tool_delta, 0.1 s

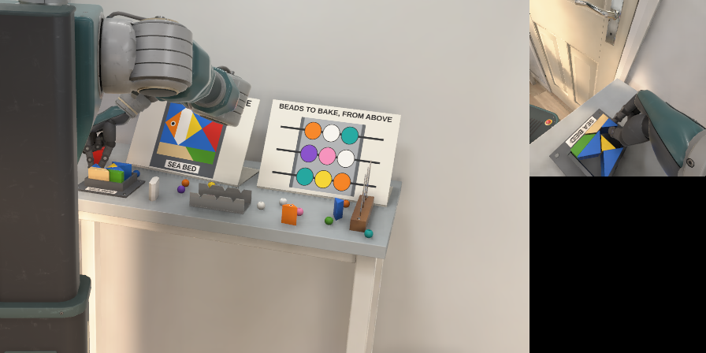R -348 560 1617, -2 94 -35, -100 -3 -4, 1, tips 16 34 125, 17 55 127, 6 45 63, -10 43 56, -22 42 51. Base. Camera 606, 2 33 94, 100 -6 0

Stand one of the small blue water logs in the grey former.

R500500499t500499500i500503500m500500500r500500500l501499501
